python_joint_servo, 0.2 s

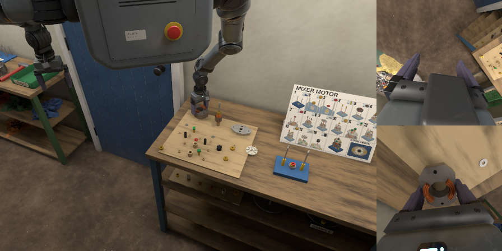R joints 37 22 -77 38 -44 -20 71, 433 -269 48, 0 0 -100, -36 93 0, 75. L joints 77 80 -100 124 -71 -15 131, 318 388 385, 0 0 -100, 0 -100 0, 94. Torso joints 767. Base. Camera -754 51 995, 74 -16 -66, -22 -98 -1
right.servo_j([0.644, 0.377, -1.349, 0.665, -0.765, -0.343, 1.237])
right.gripper.move(0.075)
left.servo_j([1.336, 1.399, -1.749, 2.159, -1.246, -0.257, 2.292])
left.gripper.move(0.094)
torso.move(0.767)
base.move(0.000, 0.000, 0.000)

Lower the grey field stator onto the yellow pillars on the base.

right.servo_j([0.647, 0.436, -1.332, 0.783, -0.803, -0.390, 1.280])
right.gripper.move(0.065)
left.servo_j([1.336, 1.396, -1.748, 2.157, -1.245, -0.256, 2.293])
